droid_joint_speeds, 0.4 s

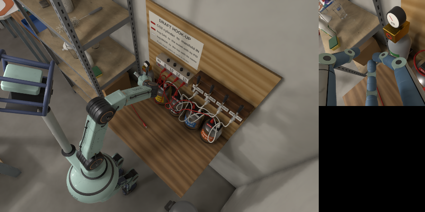R joints 4 13 99 71 59 33, 545 167 344, 35 78 -51, 37 -62 -69, 20, tips 0 -34 147, 8 5 147, -8 5 147. Torso joints 227. Base. Camera 4 -505 1444, 36 33 -87, 68 -74 0

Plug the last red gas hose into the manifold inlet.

[-0.14, 0.14, 0.03, -0.26, 0.21, -1.10, 0.86, 0.000, 0.000, 0.000, 0.000, 0.000, 0.000, 0.000, 0.000, 0.000, 0.000, 0.000, 0.000, 0.000]
